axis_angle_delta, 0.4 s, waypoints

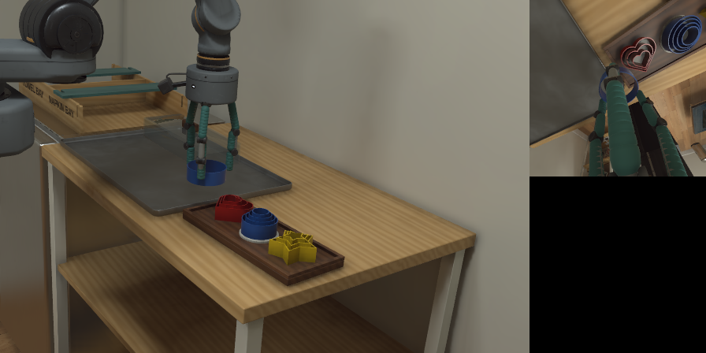R 509 -32 953, -1 1 -100, 24 -97 -1, 78. Camera -185 -1093 1397, 59 74 -34, 80 -60 8

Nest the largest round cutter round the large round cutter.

position: 1.5 -15.6 -0.1; rotation: -0.12 -0.03 0.99 2.5; gripper: 7.2
